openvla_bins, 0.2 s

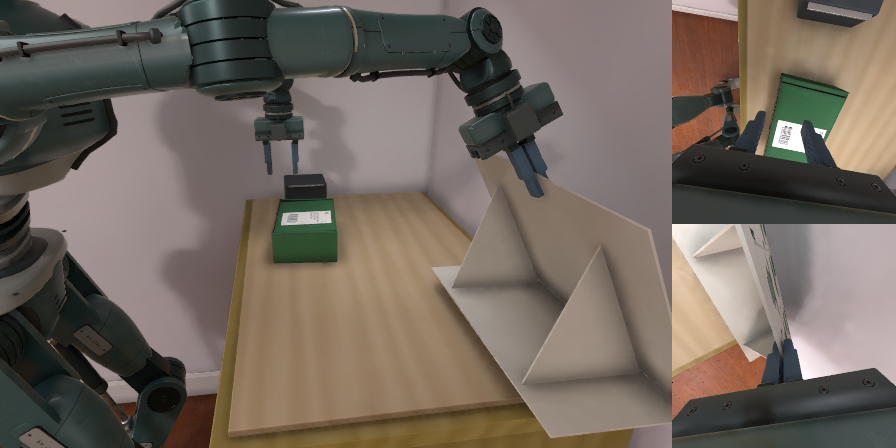R 271 -51 573, 51 84 20, 86 -50 -8, 2. L -129 -134 1035, 2 92 39, 100 -4 4, 50. Base. Camera 1237, 0 -92 -39

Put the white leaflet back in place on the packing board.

127 123 125 128 128 128 0 128 128 128 128 128 128 116 128 128 128
